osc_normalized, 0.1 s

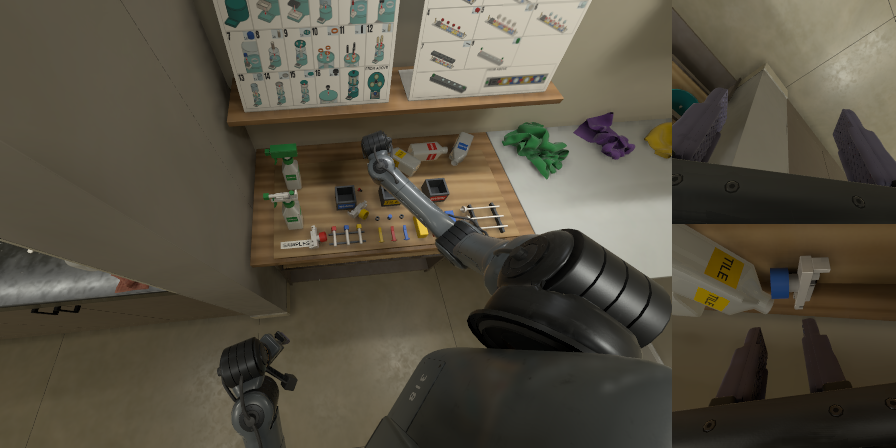R 489 -635 969, 23 -59 -77, 71 65 -29, 33. L 310 90 938, 0 0 -100, 0 100 0, 94. Base. Head -50 65. Camera 199 -47 1676, 28 -33 -90, -77 -64 0

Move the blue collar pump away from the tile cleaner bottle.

[0.074, -0.050, -0.074, -0.007, -0.034, -0.098, 0.29, 0.000, 0.000, 0.000, 0.000, 0.000, 0.000, -1.00, 0.000, 0.000, 0.000, 0.000, 0.000]
